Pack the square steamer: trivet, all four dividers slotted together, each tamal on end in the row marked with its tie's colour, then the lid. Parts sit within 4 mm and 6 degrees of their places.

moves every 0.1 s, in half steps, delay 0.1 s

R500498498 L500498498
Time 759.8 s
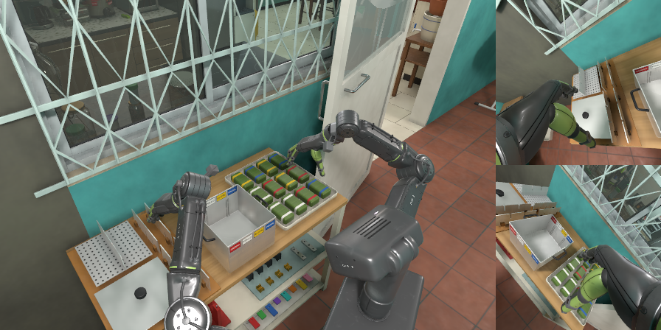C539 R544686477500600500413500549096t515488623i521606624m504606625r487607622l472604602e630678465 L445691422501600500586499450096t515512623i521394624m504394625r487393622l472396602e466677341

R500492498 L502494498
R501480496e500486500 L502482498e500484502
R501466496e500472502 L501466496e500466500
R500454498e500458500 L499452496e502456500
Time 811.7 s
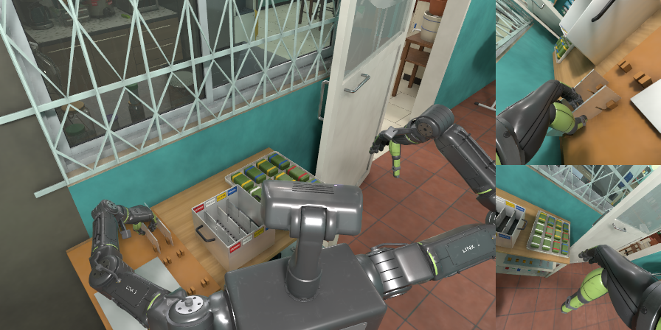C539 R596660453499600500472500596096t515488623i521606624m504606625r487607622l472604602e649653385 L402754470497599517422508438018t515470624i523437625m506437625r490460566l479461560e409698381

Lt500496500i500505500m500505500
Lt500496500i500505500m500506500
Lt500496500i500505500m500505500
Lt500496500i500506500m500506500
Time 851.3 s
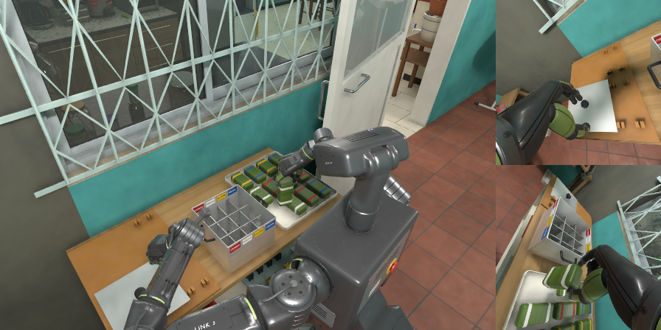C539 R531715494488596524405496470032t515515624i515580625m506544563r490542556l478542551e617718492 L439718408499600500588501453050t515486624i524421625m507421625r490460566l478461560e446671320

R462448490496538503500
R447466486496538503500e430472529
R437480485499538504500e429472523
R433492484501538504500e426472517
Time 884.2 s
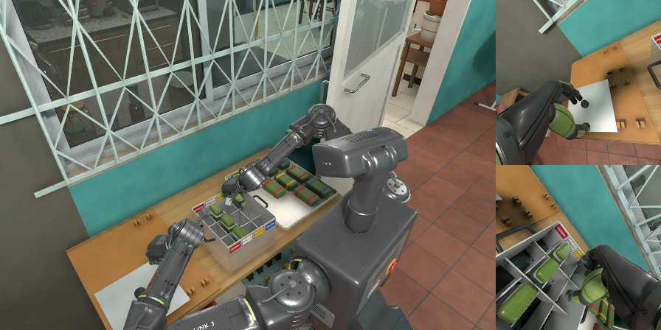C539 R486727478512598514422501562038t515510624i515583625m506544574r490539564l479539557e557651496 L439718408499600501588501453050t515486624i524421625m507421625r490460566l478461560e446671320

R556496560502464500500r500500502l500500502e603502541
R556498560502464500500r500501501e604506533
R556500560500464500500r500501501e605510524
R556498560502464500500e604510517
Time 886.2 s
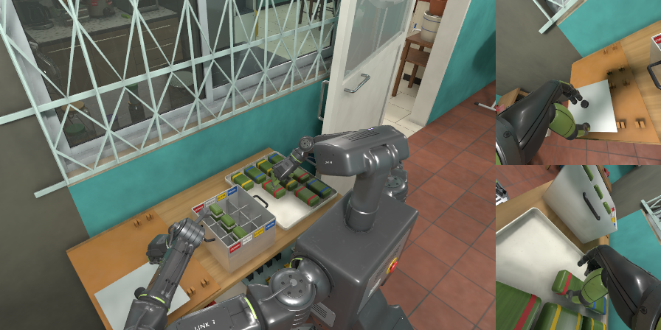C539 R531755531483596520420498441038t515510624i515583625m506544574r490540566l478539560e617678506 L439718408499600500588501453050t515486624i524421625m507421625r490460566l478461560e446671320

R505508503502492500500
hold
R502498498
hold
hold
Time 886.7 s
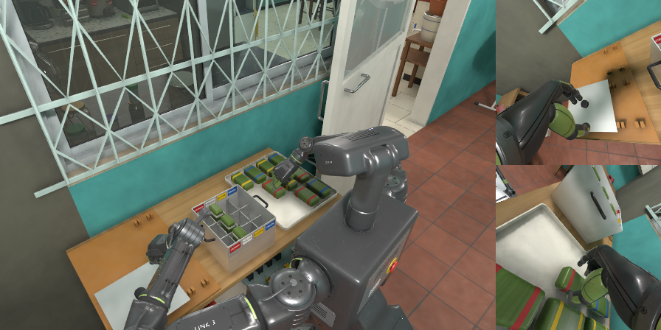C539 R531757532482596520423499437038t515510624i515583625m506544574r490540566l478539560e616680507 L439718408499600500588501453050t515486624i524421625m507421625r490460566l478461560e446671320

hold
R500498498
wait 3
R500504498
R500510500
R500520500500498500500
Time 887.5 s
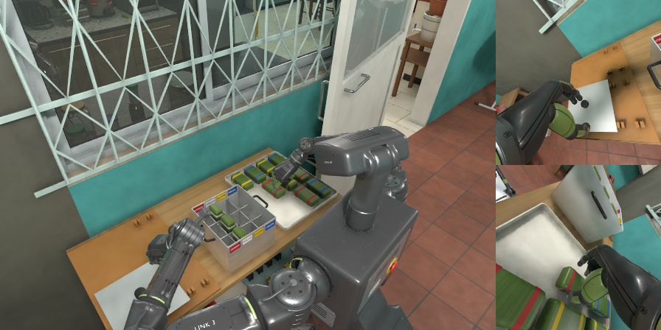C539 R531758532482596520423499437038t515510624i515583625m506544574r490540566l478539560e615680507 L439718408499600500588501453050t515486624i524421625m507421625r490460566l478461560e446671320

R500526500
R500528500e488508502
R502524500
R502518500
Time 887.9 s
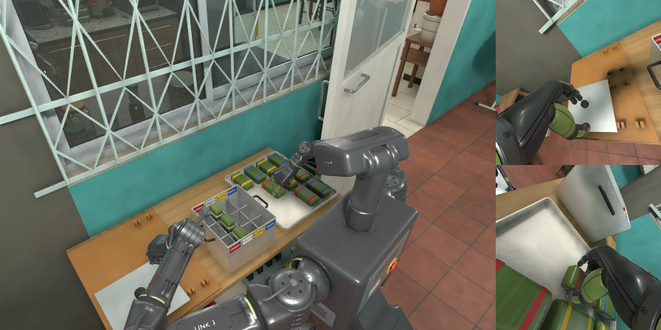C539 R531764532482596520423499436038t515510624i515583625m506544574r490540566l478539560e613683507 L439718408499600500588501453050t515486624i524421625m507421625r490460566l478461560e446671320

R502510498
R500504498
hold
hold
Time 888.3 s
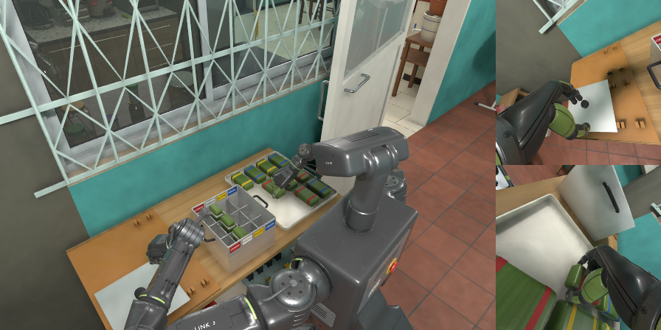C539 R531767532482596520423499436038t515510624i515583625m506544574r490540566l478539560e612684507 L439718408499600500588501453050t515486624i524421625m507421625r490460566l478461560e446671320

Rt500505500i500495500
hold
Ri500495500
Rt500502500i500497500
Rt500506499i500493499m500500498r500500498l501501498
Rt501508499i501492499m500500497r500500497
Rt501510499i501491499m500500497r500500497l501501497
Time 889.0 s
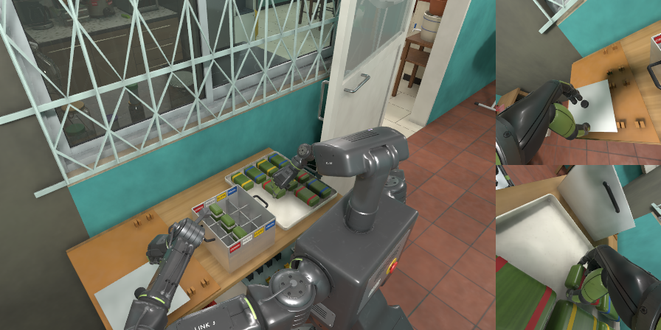C539 R531767532482596520423499436034t515512624i515579625m506544574r490540565l479539559e612684507 L439718408499600500588501453050t515486624i524421625m507421625r490460566l478461560e446671320

Ri501491499m500500497r500500497
Rt500510499m500500497r500500497l500500498
Rm500500497r500500497l500500498
hold
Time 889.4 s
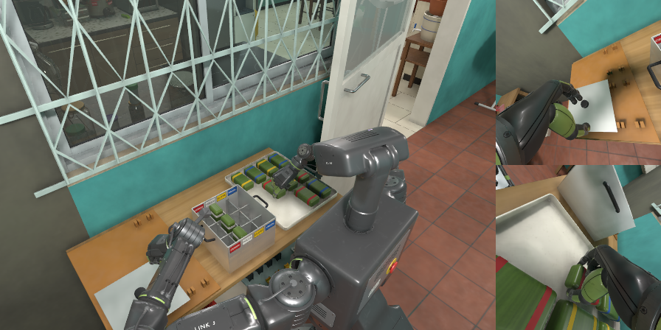C539 R531767532482596520423499436033t515514624i515579625m506544568r490540561l479540555e612684507 L439718408499600500588501453050t515486624i524421625m507421625r490460566l478461560e446671320

Rm500500497r500501497l500501498
R500488500
R500478498m500500497r500501498l500501498
R502460498
R502442498m500501498r499501498l500501498
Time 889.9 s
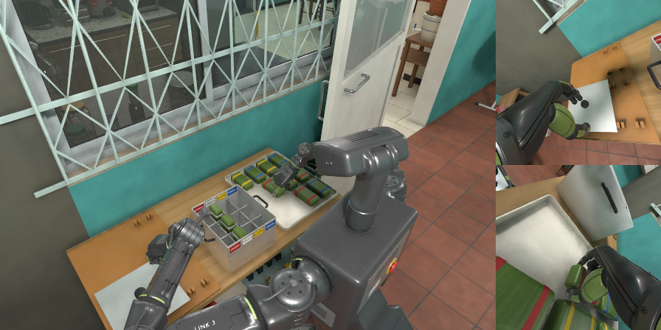C539 R531765533482596520423499436033t515514624i515579625m506544565r490541558l478541553e613683507 L439718408499600500588501453050t515486624i524421625m507421625r490460566l478461560e446671320

R502420500
R499406496e518458499
R495404493500506500500m500501499r500502499
R486408486500512500500
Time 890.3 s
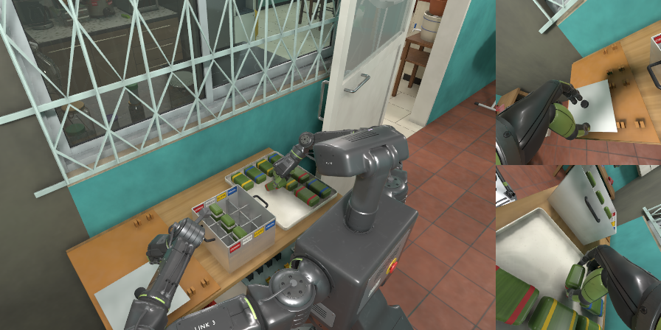C539 R531749532482596520423499436033t515514624i515579625m506545563r490542556l478542551e617677506 L439718408499600500588501453050t515486624i524421625m507421625r490460566l478461560e446672320

R475412480500520500500
R466416473498528502500
R461422468498534502500
R458424464498538502500e494460499
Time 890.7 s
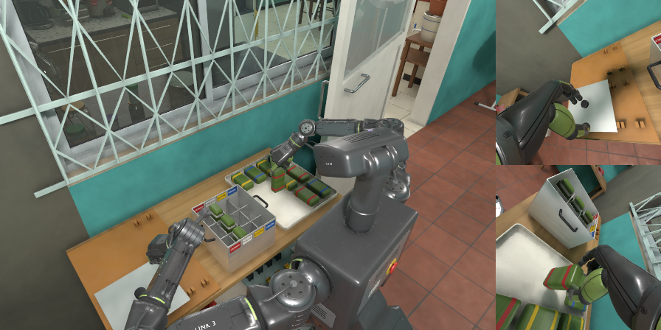C539 R526731529484596522415498448033t515514624i515579625m506546563r490543556l478542551e620670505 L439718408499600500588501453050t515486624i524421625m507421625r490460566l478461560e446672320

R455424460499538504500e486456500
R454426461499538504500e482452499
R454434461497540505500
R449442459497540505500
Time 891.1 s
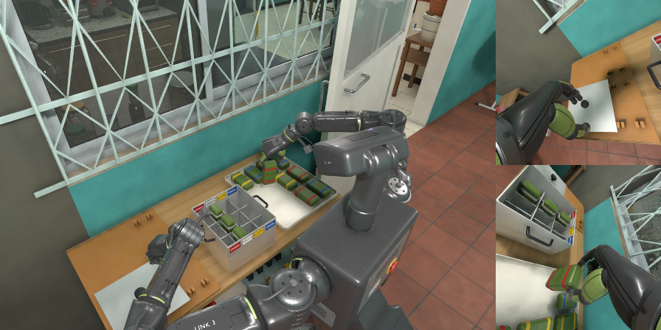C539 R517715521489596524404496472033t515514624i515579625m506546563r490543556l478542551e618660505 L439718408499600500588501453050t515486624i524421625m507421625r490460566l478461560e446671320

R445458456498540502500
R440472453498540502500
R436484449499538504500
R433492446499538504500
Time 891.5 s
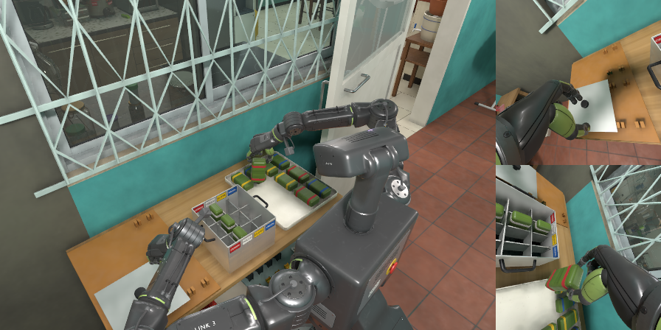C539 R505707511495597525400494501033t515514624i515579625m506546563r490543556l478542551e607651505 L439718408499600500588501453050t515486624i524421625m507421625r490460566l478461560e446672320

R433498444497538505500e403466490
R433498446497538505500
R435496447499540504500
R435496445499540504500
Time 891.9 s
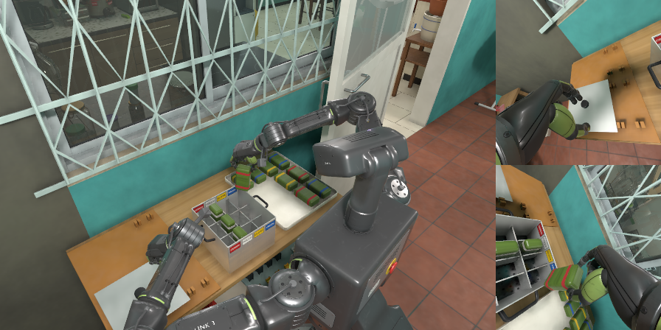C539 R490706499500597524404493528033t515514624i515579625m506546563r490543556l478542551e586644503 L439718408499600500588501453050t515486624i524421625m507421625r490460566l478461560e446671320

R435496445499538504500e390484458
R435498447499538504500e393486450
R435496447499538504500e396494443
R435496447498536502500e402504440
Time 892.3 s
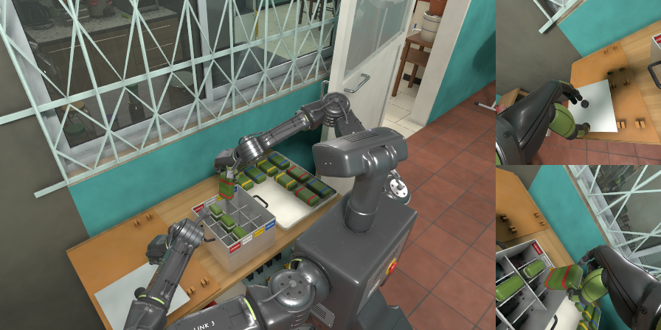C539 R476707488505597522417492555033t515514624i515579625m506546563r490543556l478542551e563641495 L439718408499600500588501453050t515486624i524421625m507421625r490460566l478461560e446671320

R440496451498532502500e412508439
R446498454499528504500e424510439
R458498462501520504500
R469496472500510502500
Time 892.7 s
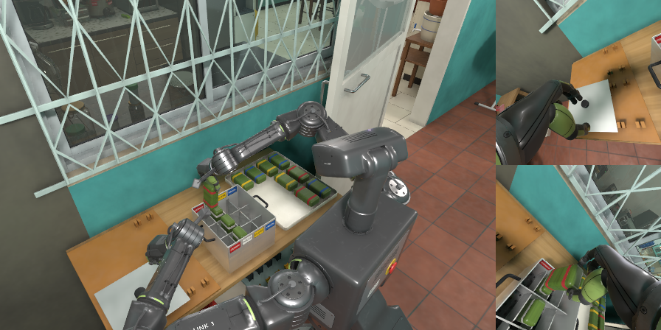C539 R462707477509598519433492574033t515514624i515579625m506546563r490543556l478542551e544642481 L439718408499600501588501453050t515486624i524421625m507421625r490460566l478461560e446671320

R481494485
R491496491e484512490
R497498496500500500500e491512497
hold
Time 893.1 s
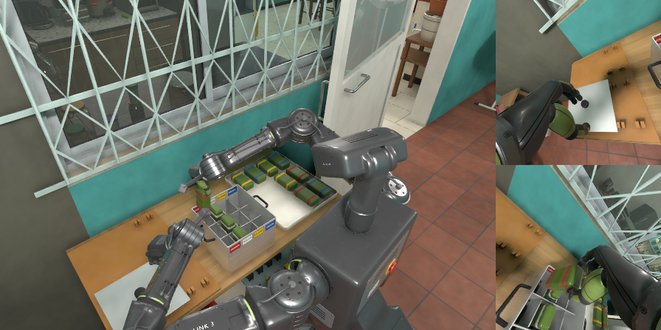C539 R457707472509598518437492577033t515514624i515579625m506546563r490543556l478542551e538644476 L439718408499600501588501453050t515486624i524421625m507421625r490460566l478461560e446671320

hold
hold
hold
hold
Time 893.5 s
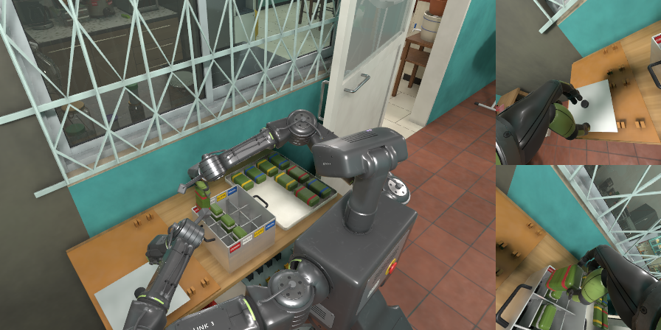C539 R457707472509598518437492577033t515514624i515579625m506546563r490543556l478542551e538645476 L439718408499600501588501453050t515486624i524421625m507421625r490460566l478461560e446671320

R504496501
hold
hold
hold
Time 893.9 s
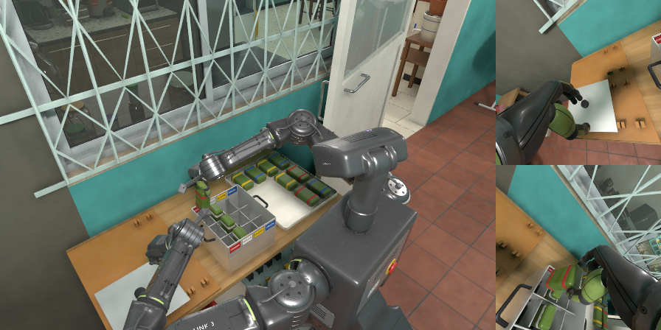C539 R457707472509598518437492577033t515514624i515579625m506546563r490543556l478542551e538645476 L439718408499600501588501453050t515486624i524421625m507421625r490460566l478461560e446671320

R504504499
R504514497502500500500e492520503
R504528497504500497500e489536506
R502542498504500497500e485550506
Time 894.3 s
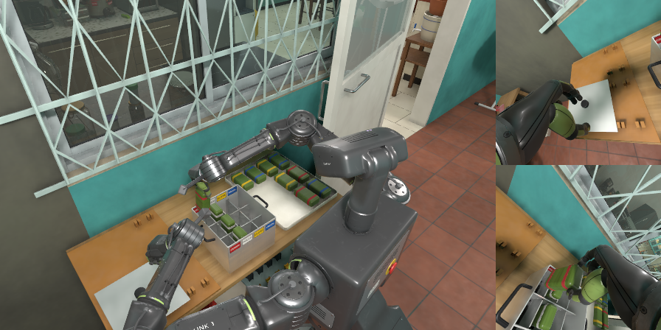C539 R457709472510598519437491577033t515514624i515579625m506546563r490543556l478542551e537647477 L439718408499600501588501453050t515486624i524421625m507421625r490460566l478461560e446671320

R502556500504500497500e487562510
R504564499e488576512
R504570499e492582511
R504572499e495574507
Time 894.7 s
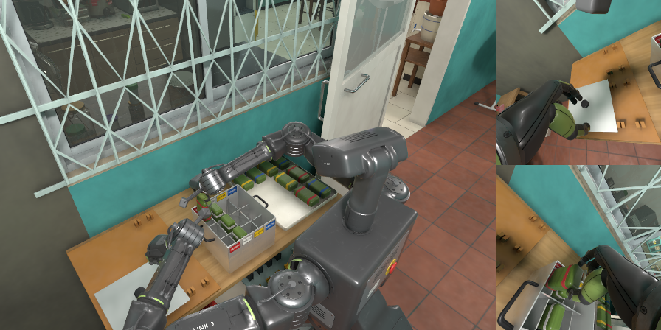C539 R457720472511597521436491577033t515514624i515579625m506546563r490543556l478542551e535660479 L439718408499600501588501453050t515486624i524421625m507421625r490460566l478461560e446671320

R502566500e494566501
R502556500e498554498
R504542499e500544498
R504528499e500532498
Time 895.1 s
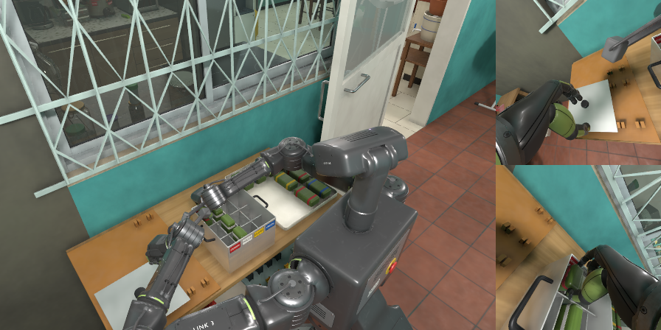C539 R457735472511597521436491577033t515514624i515579625m506546563r490543556l478542551e534674480 L439718408499600501588501453050t515486624i524421625m507421625r490460566l478461560e446671320

R502516500e497524496
R502508500t500506500i500493500e500520498
R504500499t500502500i500498500
Rt500499500i500501500
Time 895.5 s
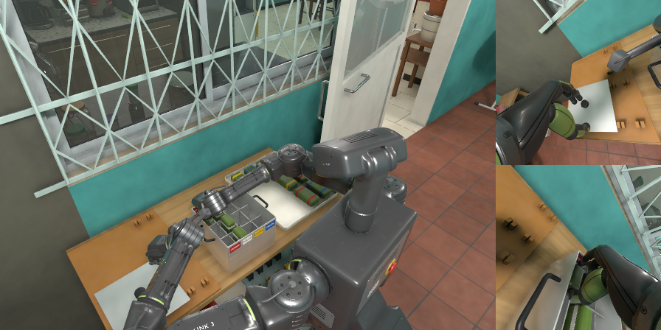C539 R457740472511597521437491577033t515514624i515579625m506546563r490543556l478542551e534680480 L439718408499600501588501453050t515486624i524421625m507421625r490460566l478461560e446672320

Rt501497500i501503500
R502500500t500496500
hold
Rt500499500i500501500
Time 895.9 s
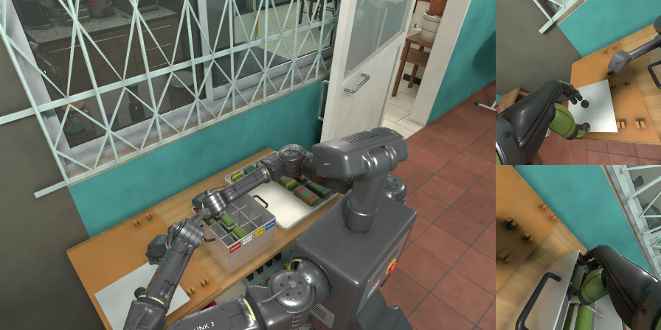C539 R457740472511597521437491577038t515511624i515582625m506546563r490543556l478542551e534680480 L439718408499600501588501453050t515486624i524421625m507421625r490460566l478461560e446672320

hold
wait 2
R502494500
R502492500i499499500
R504486499
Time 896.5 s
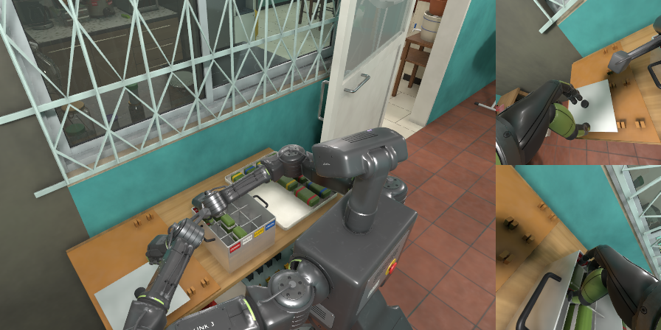C539 R457740472511597521436491577040t515510624i515583625m506546563r490543556l478542551e534680480 L439718408499600501588501453050t515486624i524421625m507421625r490460566l478461560e446672320

R504480499
R507468503i500499500
R511460508500504500500
R525454520498510502500i501500500m500499504r500499502l500499501
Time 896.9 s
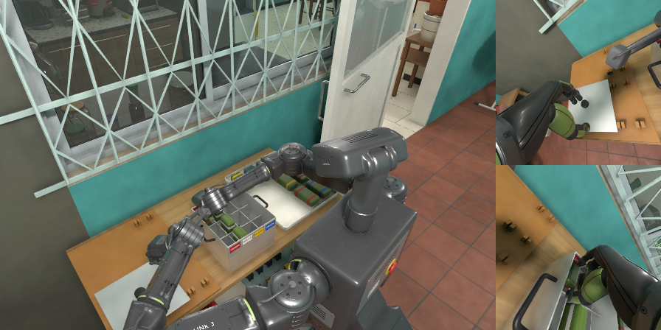C539 R458736472511597521436491576039t515510624i515583625m506546563r490543556l478542551e535678481 L439718408499600501588501453050t515486624i524421625m507421625r490460566l478461560e446672320

R543458532499518506500m500498507r500498506l501498505
R562468549499526508500i500501500m500498507r500498504l500499503e539484541
R576480559499532508500m500499507r500497504l501499505e547488545
R583490566497536509500r500498504l501499504
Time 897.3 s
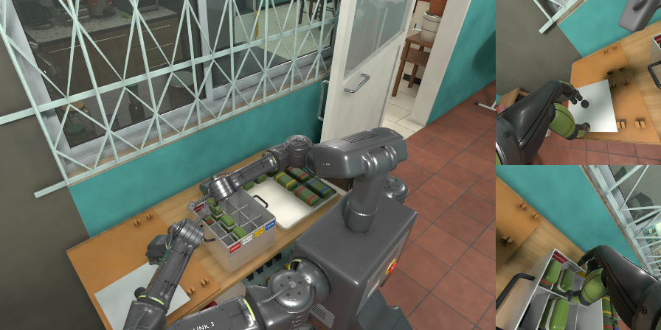C539 R466728479510598519447489584038t515510624i515583625m506544569r490541560l478540555e541674487 L439718408499600501588501453050t515486624i524421625m507421625r490460566l478461560e446671320

R585496568497536509500
R585498568497536509500m500500501l500500502
R585498566499538508500m500500501r500500502e563490539
R587496568499538508500l500500501e561462531
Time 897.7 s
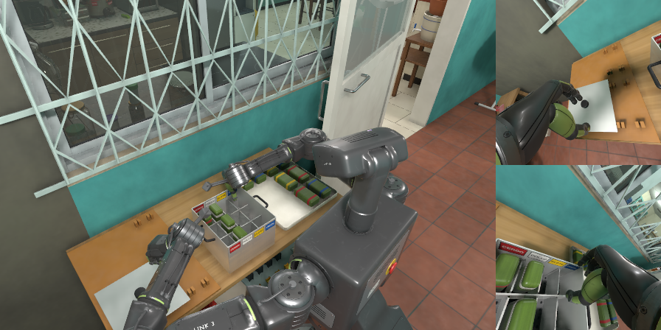C539 R483727493508599515472488595038t515510624i515583625m506543573r490539564l479539559e555675498 L439718408499600501588501453050t515486624i524421625m507421625r490460566l478461560e446671320

R587494568499538508500r500501501e567462530
R587496568499536508500r500501501e571484528
R585498568500536510500e570500524
R585500568498538510500e574508521
